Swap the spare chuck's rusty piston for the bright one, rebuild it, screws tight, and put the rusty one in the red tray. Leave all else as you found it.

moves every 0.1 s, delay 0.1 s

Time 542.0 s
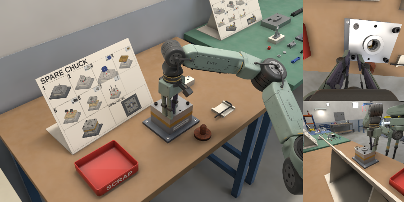C539 R517693470500600500561500579020e602660480

R500500500500477500500
R500500500
hold
hold
R500500500500500500479
hold
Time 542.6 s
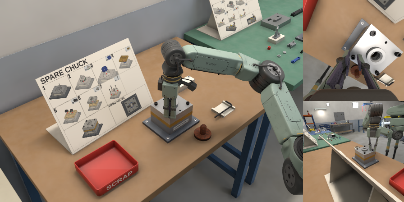C539 R517693470500600500522500597021e601662481

hold
hold
hold
hold
hold
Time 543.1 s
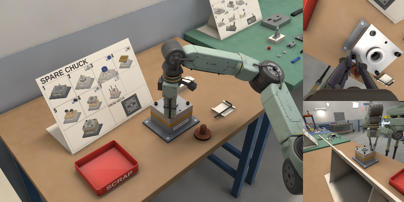C539 R517693470500600500522500598010e601662481

hold
R500500500500512500500
R500500500500533500500
R500500500500548500500e505484495
R499500500499553500500
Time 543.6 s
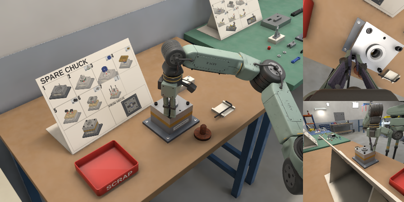C539 R517693470500600500543500590010e602661480

R499500500499553500500
R499500500499552500500
R499500500500552500500
R499500500500552500500
R499500500500553500500e501495498
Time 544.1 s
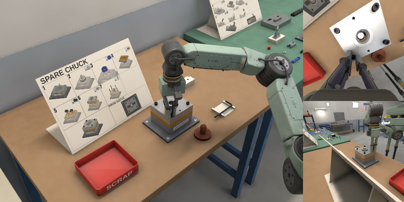C539 R517693470500600500599500514009e605652477

R499500500500553500500e499502501
R499500500500553500500e499503501
R499500500500553500500
R499500500500553500500e500501500
R499501500500552500500
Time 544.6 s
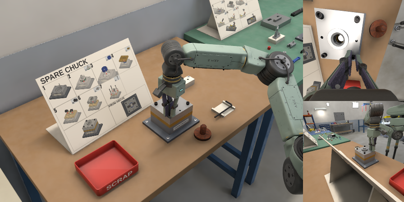C539 R517693470500600500566500425009e605650476

R499500500500551501500e500504502
R499501500500553501500
R499501501499553500500e499504502
R500501501499553500500
R500501500500552500500e500502501
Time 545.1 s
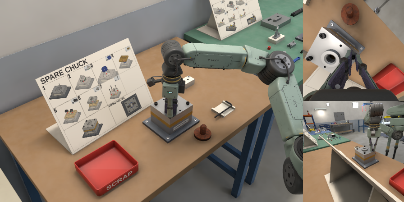C539 R517693470500600500474500403009e605651476

R500501500500552500500e500501501
R500501500500553500500e499503502
R500501500500552500500e500501500
R500501500500553500500e500499499
R500501500500553500500e500500500
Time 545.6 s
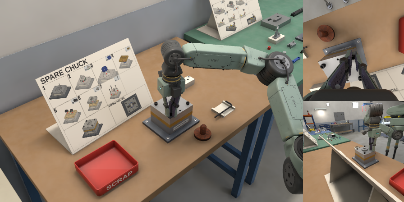C539 R517693470500600500405500468009e605651476

R500501500500552500500e500501501
R500501500500553500500e500501501
R500500500500484500500e500500500
hold
hold
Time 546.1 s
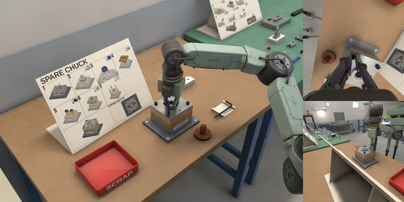C539 R517693470500600500405500532009e605651477

hold
hold
R500500500500500500515
hold
hold
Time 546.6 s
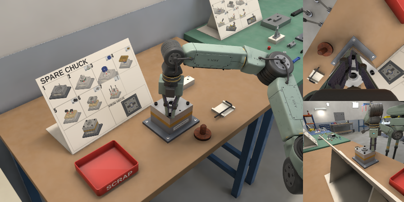C539 R517693470500600500401500513010e605651476

hold
hold
hold
R500499500500491500500
R499495500500471500500
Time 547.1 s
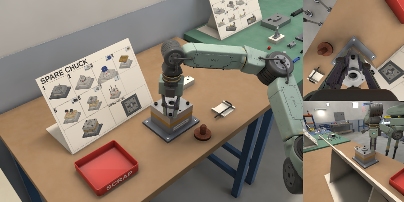C539 R517693470500600500401500511023e605651476

R499491500500454500500
R499490500500447500500
R499492500500446500500
R498496502500447500500
R496499505501448500500
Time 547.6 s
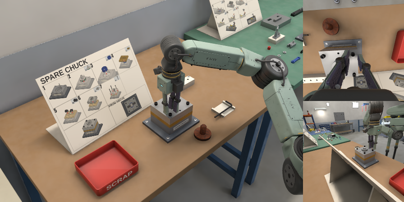C539 R516689470500600500428500431023e602656478

R493500508501447500500e493503500
R491500511500446500500e491502499
R489500512500447500500e491500498
R488501513500447500500e490498497
R488500515501447500500e488502498
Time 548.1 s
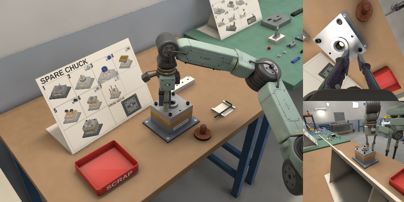C539 R512689476500600500519500402023e597659479

R488500514500448500500e487504498
R488500514500447500500e489497496
R489500513501447501500e490499497
R491500511501446501500e490505499
R493501508500447500500e491506499
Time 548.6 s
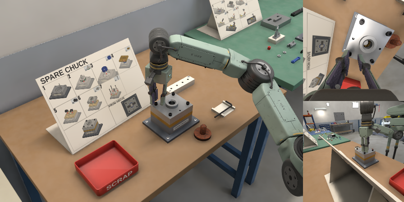C539 R505688483500600500593500462024e590659477

R496503505500447500500e497497498
R498505502501447500500e501497499
R499505501501447500500
R499506501500447500500
R500505500500447500500
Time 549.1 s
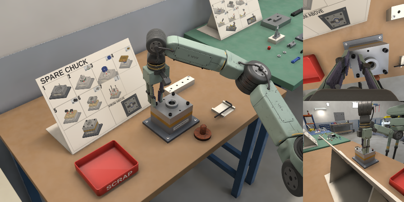C539 R504691485500600500581500558023e588660477

R500504500500456500500
R500502500500475500500
R500501500
hold
hold
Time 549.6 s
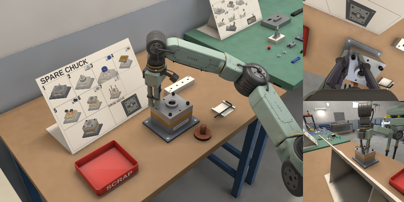C539 R504692485500600500542500591023e588663478

R500500500500500500476
hold
hold
hold
hold
hold
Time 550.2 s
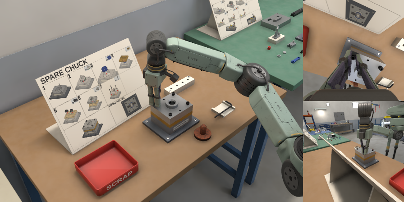C539 R504692485500600500542500591011e588663478

hold
hold
R500500500500509500500
R500500500500532500500
R500500500500552500500
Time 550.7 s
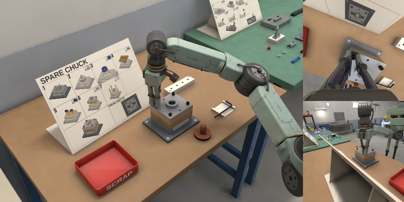C539 R504692485500600500547500588010e588663478

R500500499500559500500
R500500499500559500500
R500500499500559500500
R499500500500559500500
R499500500500560500500
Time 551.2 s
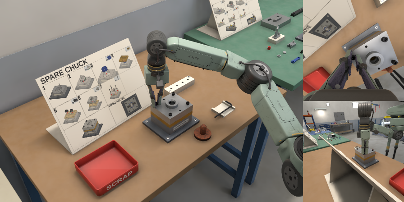C539 R504692485500600500600500504010e589659477

R499500500500559500500
R499500500500560500500
R499500500500559500500
R499500500500559500500
R499500500500560500500
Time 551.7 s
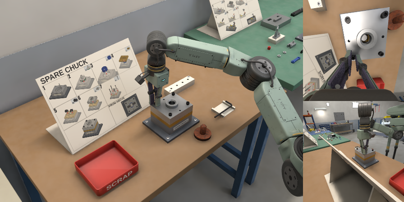C539 R504692485500600500547500412010e591654475

R499500500500560500500
R499500500500559500500e500496498
R499500500500559500500
R499500501500559500500e499498499
R499500501500559500500e499503501
